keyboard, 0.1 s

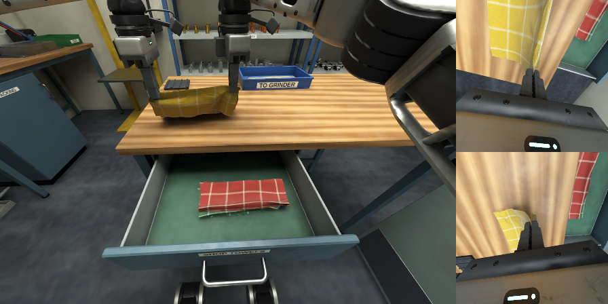R 14 157 432, 0 100 0, 20 0 -98, 3. L -191 158 396, 0 100 0, 12 0 -99, 3. Base. Head -3 43. Camera 1115, 0 68 73, 100 0 0

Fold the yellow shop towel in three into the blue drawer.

R> d3 r15 s10 L> d2 r16 s8 x2
